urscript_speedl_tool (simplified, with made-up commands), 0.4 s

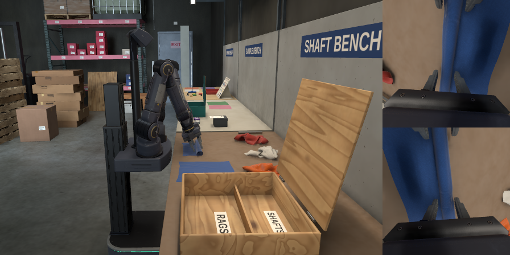R 34 549 1752, 39 92 0, 92 -39 1, 40. L 33 548 1895, 39 92 1, -92 39 -2, 40. Base. Camera 1374, 0 23 97, 100 1 0

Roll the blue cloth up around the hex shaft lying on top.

right: speedl(in_tool([-0.002, 0.007, 0.001, 0.57, -0.02, 0.02]), a=5)
right: rq_move(161)
left: speedl(in_tool([0.001, -0.006, 0.001, -0.57, -0.01, 0.00]), a=5)
left: rq_move(162)
set_base([0.000, 0.000, 0.000])
